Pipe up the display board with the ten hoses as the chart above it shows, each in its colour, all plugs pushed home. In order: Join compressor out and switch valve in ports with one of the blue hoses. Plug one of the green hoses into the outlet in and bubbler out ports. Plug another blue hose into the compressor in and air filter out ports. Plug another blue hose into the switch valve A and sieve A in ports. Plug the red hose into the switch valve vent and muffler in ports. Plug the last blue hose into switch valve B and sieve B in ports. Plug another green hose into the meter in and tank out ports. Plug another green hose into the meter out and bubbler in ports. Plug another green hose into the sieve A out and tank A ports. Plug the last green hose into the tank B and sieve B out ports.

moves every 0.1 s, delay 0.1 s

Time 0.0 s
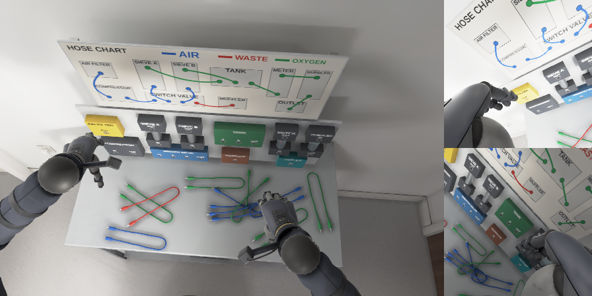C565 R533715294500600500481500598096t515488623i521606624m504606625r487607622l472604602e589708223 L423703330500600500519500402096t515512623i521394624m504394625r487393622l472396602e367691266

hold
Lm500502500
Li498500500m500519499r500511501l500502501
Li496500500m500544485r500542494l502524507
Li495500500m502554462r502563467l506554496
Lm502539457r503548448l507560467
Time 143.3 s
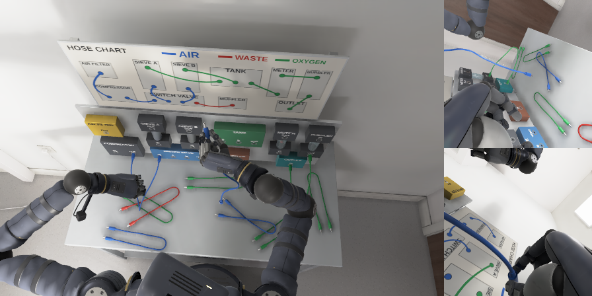C565 R494702350472503596404500472001t516536624i517559626m507545562r490543556l478542551e568765318 L430771335511590541403500524019t515477624i515429625m506456574r490460566l478461560e344743273

hold
hold
hold
hold
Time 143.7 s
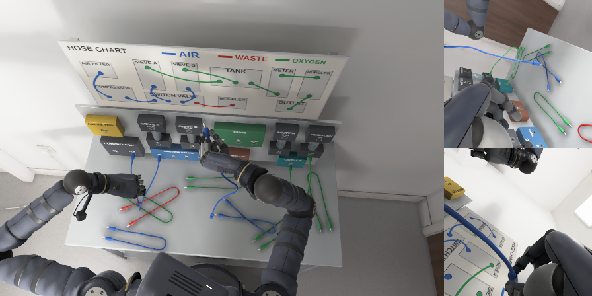C565 R494702350472503596404500472001t516536624i517559626m507545562r490543556l478542551e568765318 L430771335511590541403501524019t515477624i515429625m506456574r490460566l478461560e344743273

hold
hold
hold
hold
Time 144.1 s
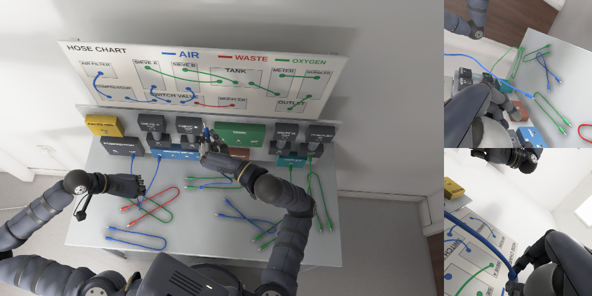C565 R494702350472503596404500472001t516536624i517559626m507545562r490543556l478542551e568765318 L430771335511590541403500524019t515477624i515429625m506456574r490460566l478461560e344743273

hold
hold
hold
hold
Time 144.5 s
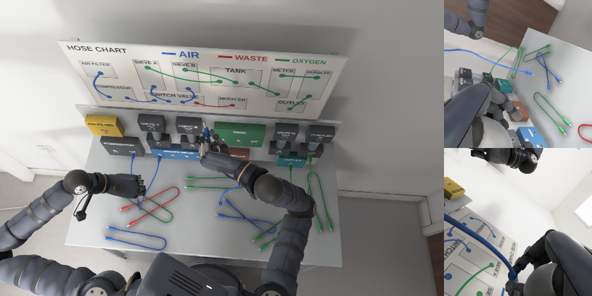C565 R494702350472503596404500472001t516536624i517559626m507545562r490543556l478542551e568765318 L430771335511590541403500524019t515477624i515429625m506456574r490460566l478461560e344743273

Rt502516494
hold
hold
hold
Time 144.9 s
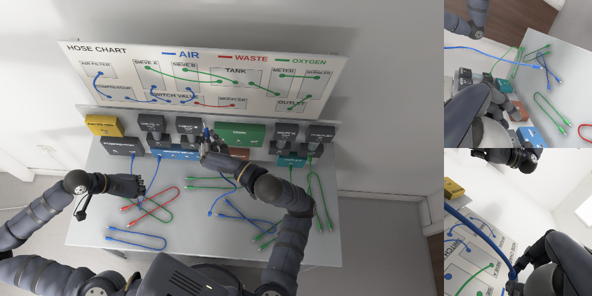C565 R494702350472503596404500472001t516536624i517559626m507545562r490543556l478542551e568765318 L430771335511590541403500524019t515477624i515429625m506456574r490460566l478461560e344743273

hold
hold
hold
hold
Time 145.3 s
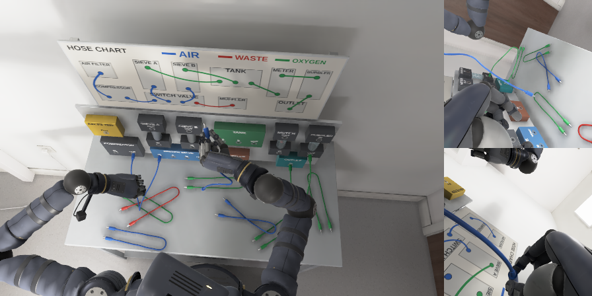C565 R494702350472503596404500472001t516536624i517559626m507545562r490543556l478542551e568765318 L430771335511590541403500524019t515477624i515429625m506456574r490460566l478461560e344743273

hold
hold
hold
hold
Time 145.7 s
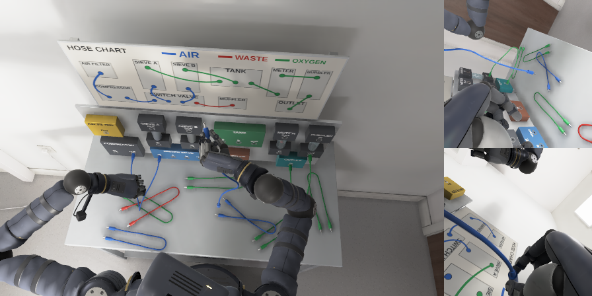C565 R494702350472503596404500472001t516536624i517559626m507545562r490543556l478542551e568765318 L430771335511590541403500524019t515477624i515429625m506456574r490460566l478461560e344743273

hold
hold
hold
hold
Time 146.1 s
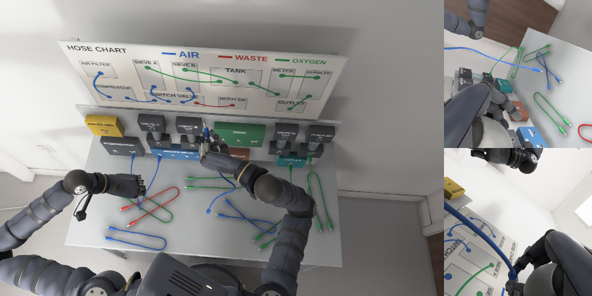C565 R494702350472503596404500472001t516536624i517559626m507545562r490543556l478542551e568765318 L430771335511590541403500524019t515477624i515429625m506456574r490460566l478461560e344743273

hold
hold
Rt503516495i501484494
hold
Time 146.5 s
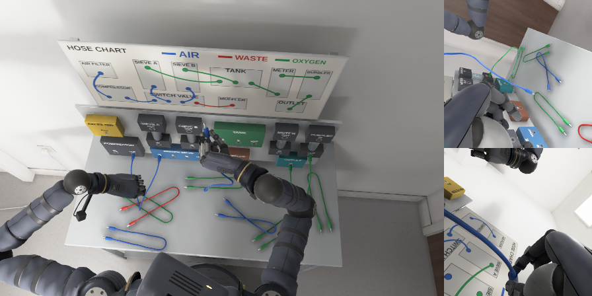C565 R494702350472503596404500472001t516536624i516559626m507545562r490543556l478542551e568765318 L430771335511590541403500524019t515477624i515429625m506456574r490460566l478461560e344743273

hold
hold
hold
hold
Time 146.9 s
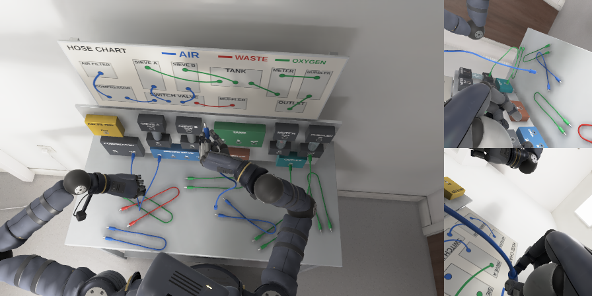C565 R494702350472503596404500472001t517536624i515559626m507545562r490543556l478542551e568765318 L430771335511590541403500524019t515477624i515429625m506456574r490460566l478461560e344743273

hold
hold
hold
Rt500516494m500500501
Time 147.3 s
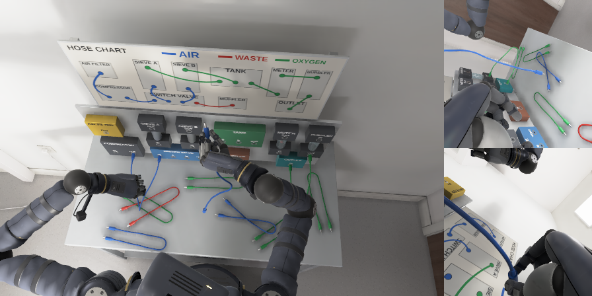C565 R494702350472503596404500472001t517536624i515559626m507545562r490543556l478542551e568765318 L430771335511590541403500524019t515477624i515429625m506456574r490460566l478461560e344743273

hold
hold
hold
hold
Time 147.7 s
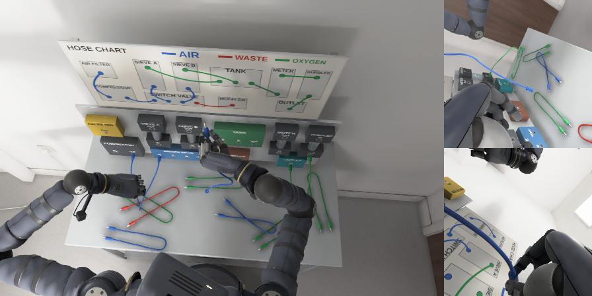C565 R494702350472503596404500472001t516536624i515560626m507545563r490543556l478542551e568765318 L430771335511590541403500524019t515477624i515429625m506456574r490460566l478461560e344743273

hold
hold
hold
hold
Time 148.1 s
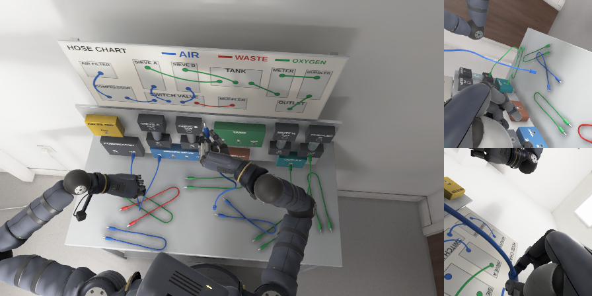C565 R494702350472503596404500472001t516536624i515560626m507545563r490543556l478542551e568765318 L430771335511590541403500524019t515477624i515429625m506456574r490460566l478461560e344743273

hold
hold
hold
hold
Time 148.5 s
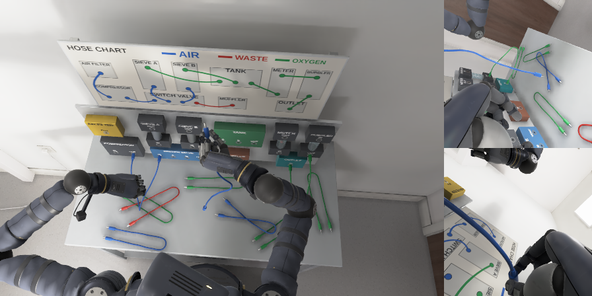C565 R494702350472503596404500472001t516537624i515560626m507545563r490543556l478542551e568765318 L430771335511590541403500524019t515477624i515429625m506456574r490460566l478461560e344743273

hold
Rt500515495i503483494
hold
hold
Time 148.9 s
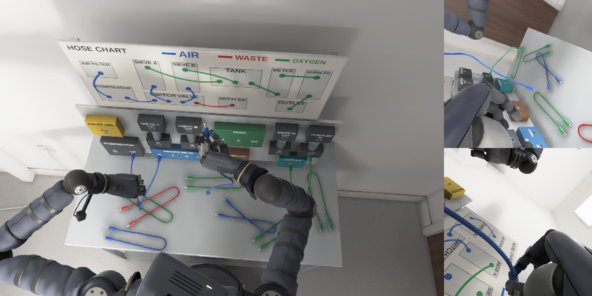C565 R494702350472503596404500472001t516536624i515560626m507545563r490543556l478542551e568765318 L430771335511590541403500524019t515477624i515429625m506456574r490460566l478461560e344743273

hold
hold
hold
hold
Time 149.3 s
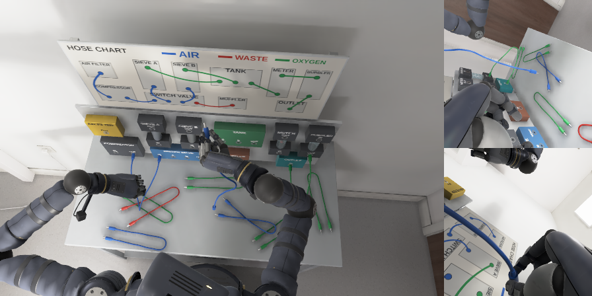C565 R494702350472503596404500472001t516536624i516559626m507545563r490543556l478542551e568765318 L430771335511590541403500524019t515477624i515429625m506456574r490460566l478461560e344743273

hold
hold
hold
hold
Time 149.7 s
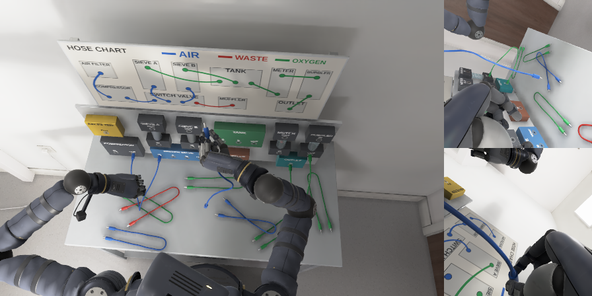C565 R494702350472503596404500472001t516536624i516559626m507545563r490543556l478542551e568765318 L430771335511590541403500524019t515477624i515429625m506456574r490460566l478461560e344743273

hold
hold
hold
hold
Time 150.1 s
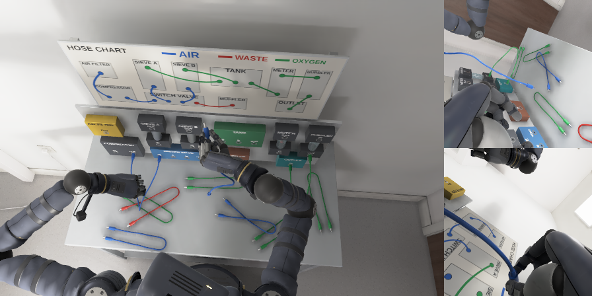C565 R494702350472503596404500472001t516536624i516559626m507545563r490543556l478542551e568765318 L430771335511590541403500524019t515477624i515429625m506456574r490460566l478461560e344743273

hold
hold
hold
hold
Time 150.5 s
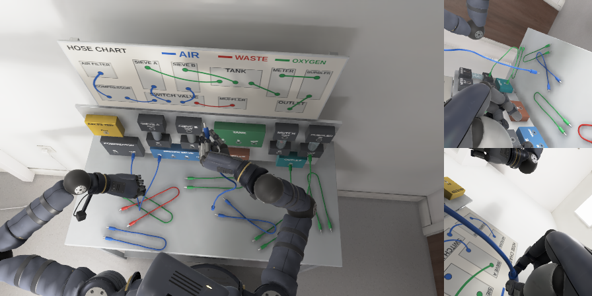C565 R494702350472503596404500472001t516536624i516559626m507545563r490543556l478542551e568765318 L430771335511590541403500524019t515477624i515429625m506456574r490460566l478461560e344743273

hold
hold
hold
hold
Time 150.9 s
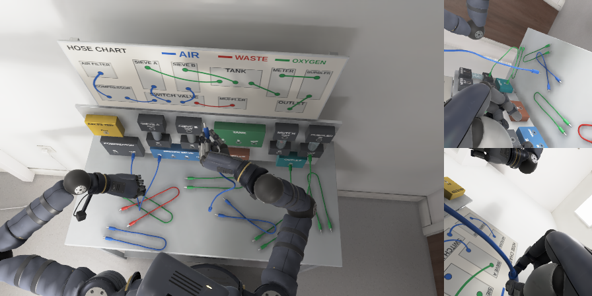C565 R494702350472503596404500472001t516536624i516559626m507545563r490543556l478542551e568765318 L430771335511590541403500524019t515477624i515429625m506456574r490460566l478461560e344743273

hold
hold
hold
hold
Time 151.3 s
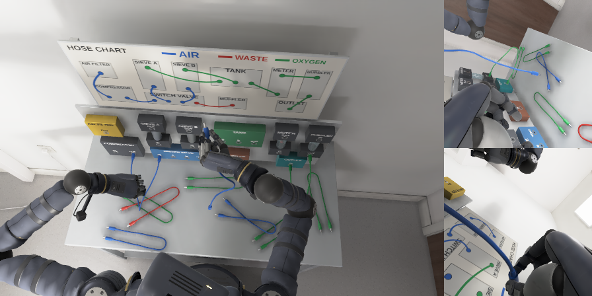C565 R494702350472503596404500472001t516536624i516559626m507545563r490543556l478542551e568765318 L430771335511590541403500524019t515477624i515429625m506456574r490460566l478461560e344743273

hold
Rt500515494
hold
hold
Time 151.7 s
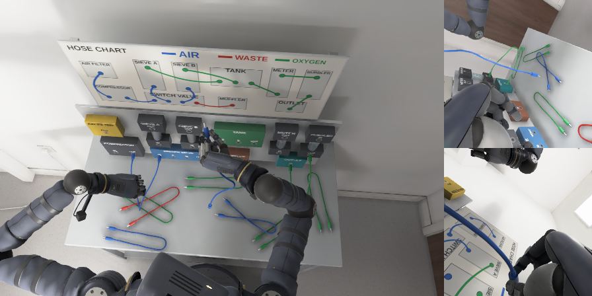C565 R494702350472503596404500472001t515536624i516560626m507545563r490543556l478542551e568765318 L430771335511590541403500524019t515477624i515429625m506456574r490460566l478461560e344743273

hold
hold
hold
hold
